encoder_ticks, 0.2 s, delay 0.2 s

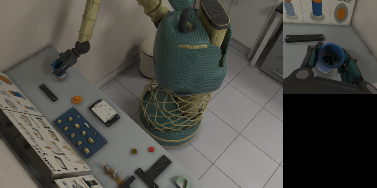R joints 144 12 29 118 49 35 124, 805 -46 67, 78 7 -62, 8 -100 -1, 54. Torso joints 432. Base. Camera 606 1098 1361, -16 -54 -82, -97 25 3
3685,2182,2377,3390,2601,2445,3459,54,432,0,0,2048

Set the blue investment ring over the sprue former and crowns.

3684,2183,2377,3391,2599,2446,3461,48,432,0,0,2048
